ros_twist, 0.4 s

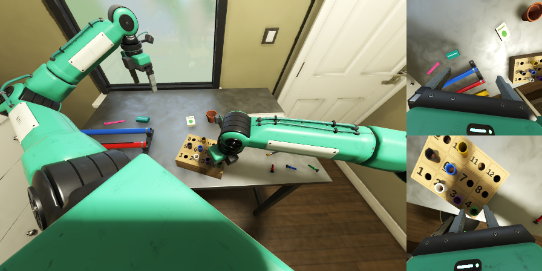R 369 158 93, 7 15 -99, 90 -43 0, 44. L 403 573 255, 0 0 -100, 0 -100 0, 110. Camera 117 51 544, 53 40 -75, 60 -80 0

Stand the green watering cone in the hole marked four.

right_twist: {linear: {x: -0.005, y: -0.013, z: 0.181}, angular: {x: 0.00, y: 0.00, z: 0.00}}
right_gripper: {position: 0.044}
left_twist: {linear: {x: 0.000, y: 0.000, z: 0.000}, angular: {x: 0.00, y: 0.00, z: 0.00}}
left_gripper: {position: 0.110}
